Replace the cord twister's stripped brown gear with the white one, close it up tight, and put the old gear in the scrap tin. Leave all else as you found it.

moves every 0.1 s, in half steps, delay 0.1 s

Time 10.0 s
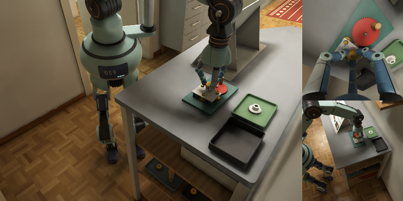C540 R549611400499600501588501453021t500482646i517508646m484510646e492501445

R499498497498382499500
R501498498498380499500
R501500498498382499500t500515493i481490489m516488490
R501500498498378499500
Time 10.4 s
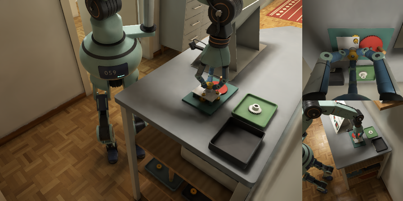C540 R549611400499600500592501539022t500482646i517509646m484510646e491501445

R501498498498380499500
R501498498498380499500
R501500498498380499500
R501500498498380499500
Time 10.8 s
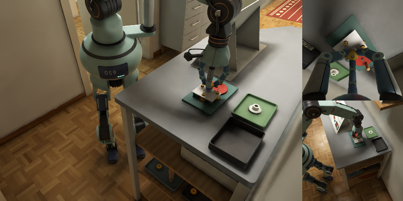C540 R549611400500600499526501596022t500482646i516509646m483509646e491501446

R501498498498382499500
R501498498500388500500
R500500500500430500500
R500500500498474499500
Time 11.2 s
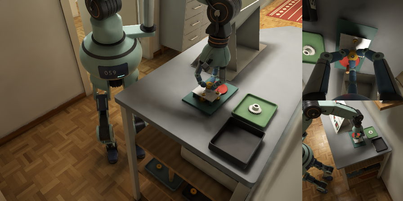C540 R549611400500600500443500582022t500482646i516510646m482509646e491501446

Rt500513494i486490492m516491492
R500498500500500500500t500510496i489491494m513493494
hold
Rt500511495
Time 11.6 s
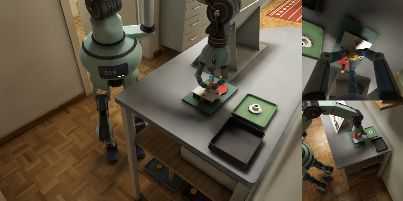C540 R549611400501600499434501575022t500482646i516509646m482510646e491501446

Rt500508496i491494495m510494495
Rt500503499i497498499m503498499
R500498500500510500500t500499500i501501500m499500500
R500498500500552500500t500497500i503502500m497502500
R500500500502596501500t500496500i503502500m496502500
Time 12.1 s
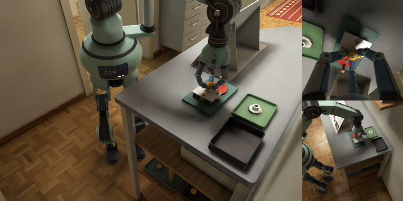C540 R549610400501600499436501577024t500481647i517510646m482510647e491501446

R500500500502616501500
R500500500500618500500t500497500m499500500
R500500500500622500500i501501500
R500500500502620501500m501500500
